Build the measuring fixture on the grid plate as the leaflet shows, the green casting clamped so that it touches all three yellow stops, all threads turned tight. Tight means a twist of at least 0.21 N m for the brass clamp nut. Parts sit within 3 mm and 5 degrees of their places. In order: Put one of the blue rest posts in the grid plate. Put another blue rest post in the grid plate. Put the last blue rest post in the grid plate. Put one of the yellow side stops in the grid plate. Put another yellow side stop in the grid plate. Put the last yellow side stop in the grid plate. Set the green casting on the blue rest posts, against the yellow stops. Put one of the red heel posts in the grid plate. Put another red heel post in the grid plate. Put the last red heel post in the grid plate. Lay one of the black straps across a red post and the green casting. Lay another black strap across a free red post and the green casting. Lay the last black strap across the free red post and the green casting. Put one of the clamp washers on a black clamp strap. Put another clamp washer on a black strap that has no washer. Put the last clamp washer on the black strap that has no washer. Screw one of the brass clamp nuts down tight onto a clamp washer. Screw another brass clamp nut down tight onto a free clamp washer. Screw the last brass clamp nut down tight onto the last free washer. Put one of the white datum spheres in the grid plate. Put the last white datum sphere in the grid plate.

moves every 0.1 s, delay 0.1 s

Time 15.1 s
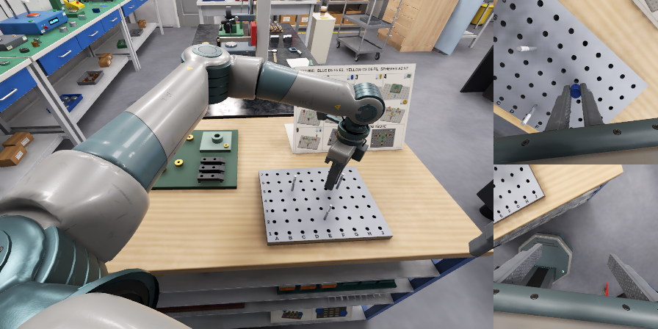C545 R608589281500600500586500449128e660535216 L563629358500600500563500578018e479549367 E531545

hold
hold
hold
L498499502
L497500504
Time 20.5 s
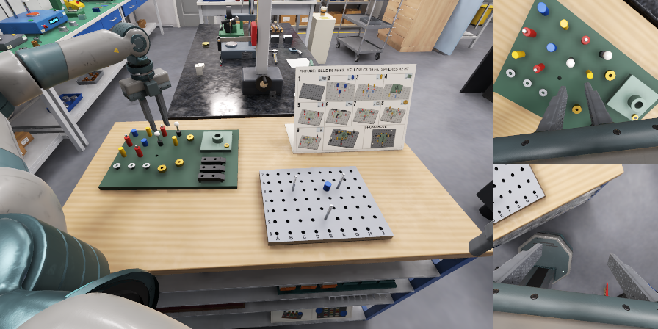C545 R608589281500600500586500449128e661535216 L422613409501600500572500569034e375549337 E531545

L442525519501502501500
L453534515
L469535509
L483529505501501501500
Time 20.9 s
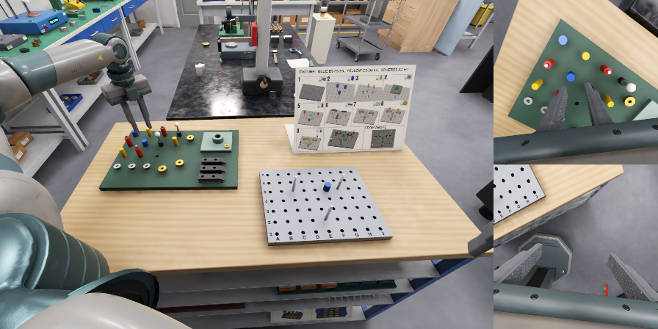C545 R609589281500600500586500449128e661535216 L406623414501600500573500568034e373551335 E531545

L493518501
hold
hold
hold
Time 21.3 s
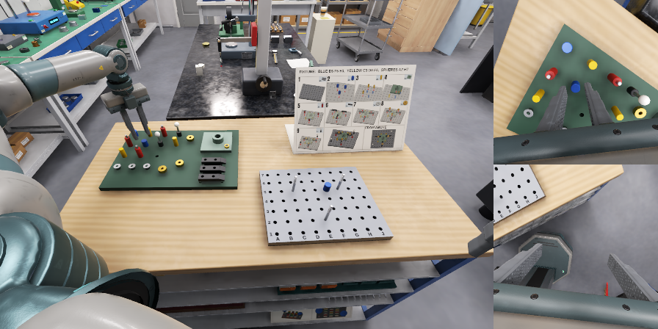C545 R609589281500600500586500449128e661535216 L404627415500600500574500567034e373551335 E531545

L500499499500500500500
hold
hold
L502503497
L503509495
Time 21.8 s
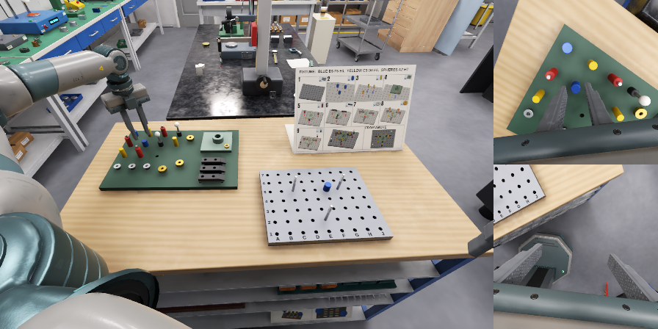C545 R609589281500600500586500449128e661535216 L404628415500600500574500567034e373551335 E531545

L503517495
L502522496
L501519497
L501513498
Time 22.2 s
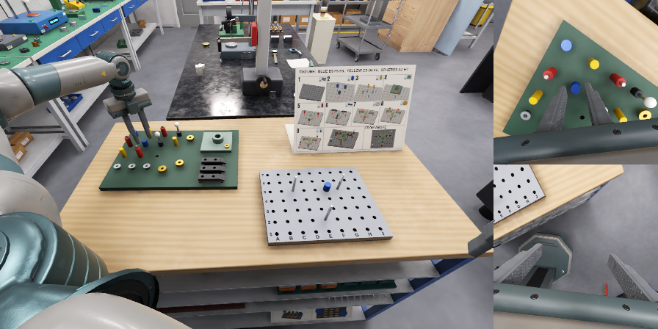C545 R609589281500600500586500449128e661535216 L405633414500600500574500567034e373553336 E531545

hold
hold
hold
L500499499
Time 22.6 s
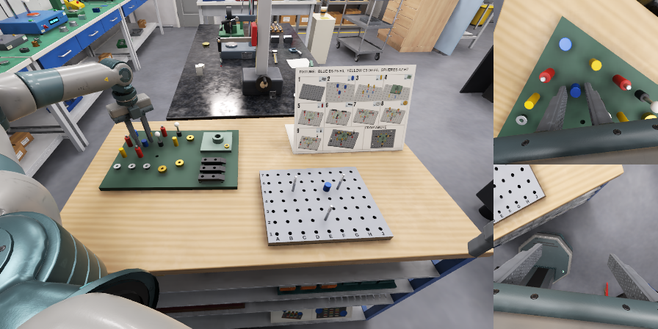C545 R609589281500600500586500449128e661535216 L405636414500600500574500567034e373553336 E531545

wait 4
L502498498
hold
L502498498
hold
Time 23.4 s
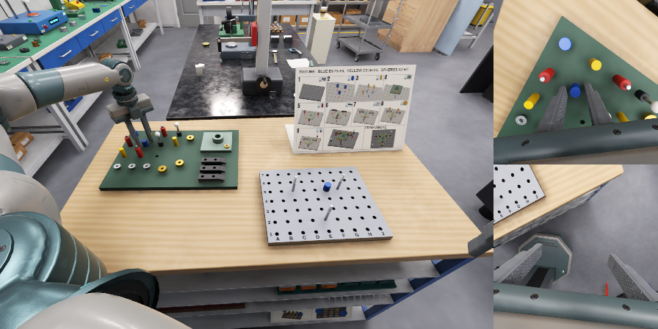C545 R609589281500600500586500449128e661535216 L405636414500600500574500567034e373553336 E531545

hold
hold
L501498499500500500466
hold
hold
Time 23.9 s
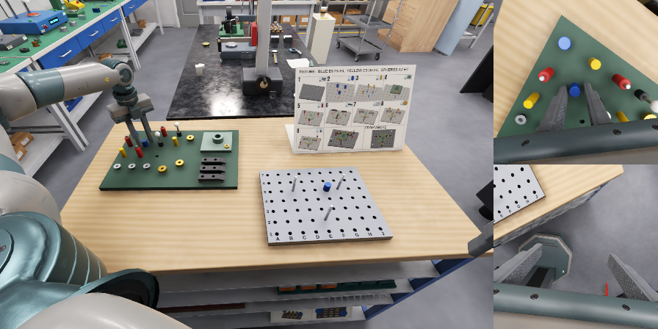C545 R609589281500600500586500449128e661535216 L405636414500600500574500567018e373553336 E531545

hold
L500493498
L500483498
L502466498
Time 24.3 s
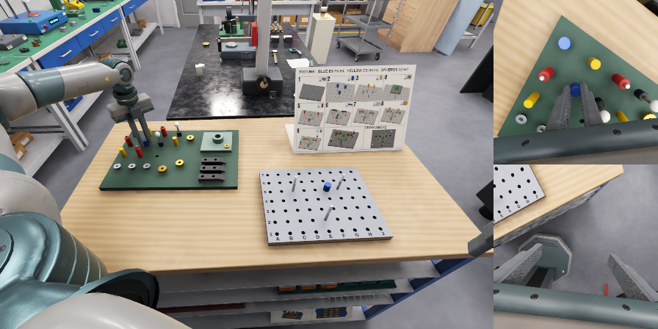C545 R609589281500600500586500449128e661535216 L405634413500600500574500567018e373553335 E531545

L505449496
L512438493
L523436488
L535442481
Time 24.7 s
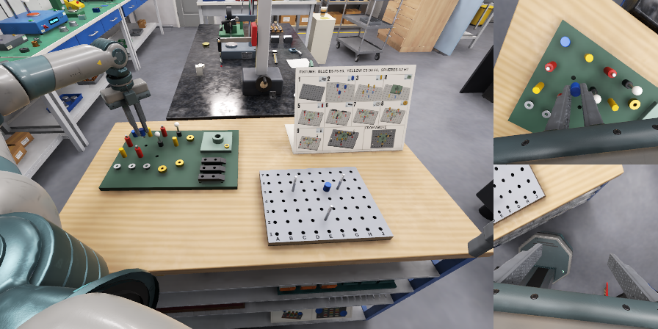C545 R609589281500600500586500449128e661535216 L409617412500600500574499567018e372550334 E531545

L548455475
L557468471e509491508
L563482468e512491512
L566490466
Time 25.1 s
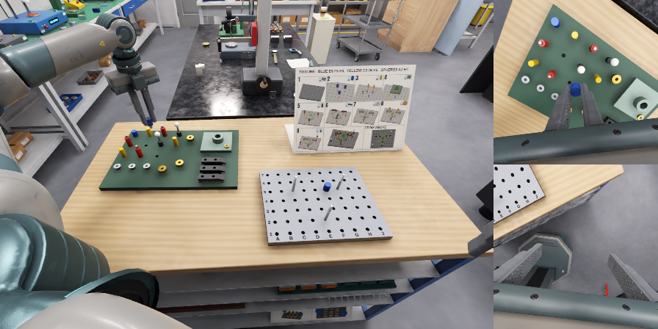C545 R609589281500600500586500449128e661535216 L425606404500600501574500567018e374548336 E531545

L567496465
L568498465
L568499465
L569499465
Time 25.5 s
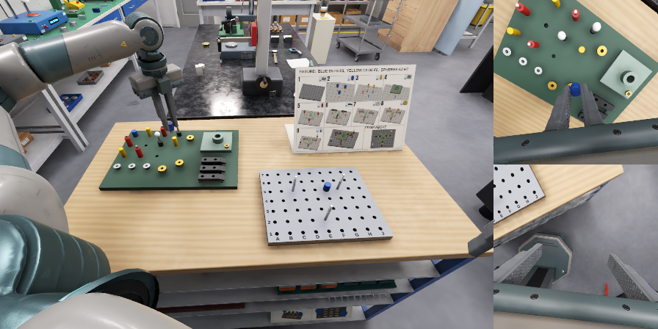C545 R608589281500600500586500449128e660535216 L446605394499600501574500567018e380546342 E531545

L569499465e532491526
L568499465e536489527
L567499465
L567499465
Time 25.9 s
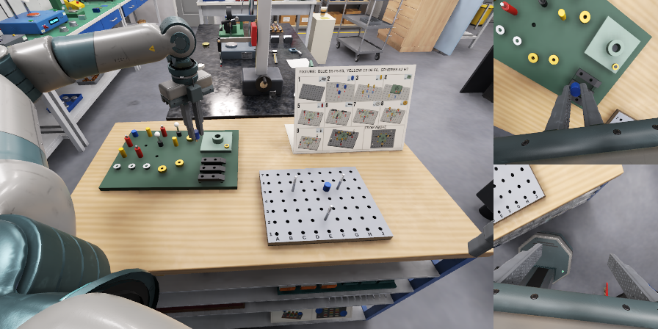C545 R608589281500600500586500449128e660535216 L468605384499600500574500567018e390543350 E531545

L568499465
L568499465
L568499466e556490527
L567499465e560489525
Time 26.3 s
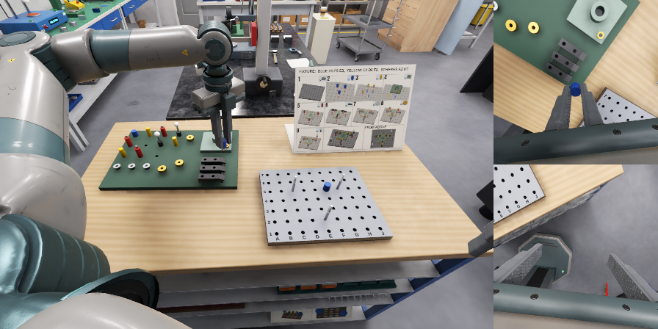C545 R608589281500600500586500449128e660535216 L489604373499600500574500567018e406540359 E531545

L567499465e563490523
L567499465e566491520
L567500466
L567502466
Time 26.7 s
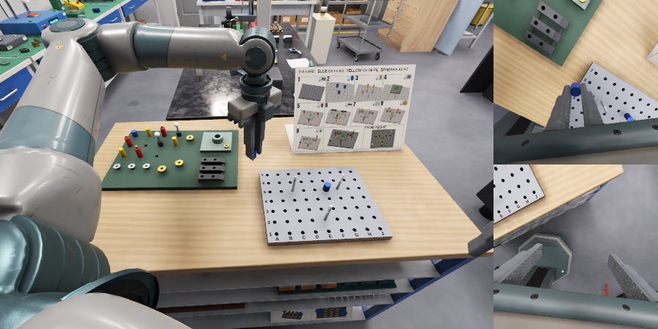C545 R608589281500600500586500449128e660535216 L511604363499600500574500567018e426537366 E531545

L567504466
L566507466
L565512466e572502504
L564518467e573505500
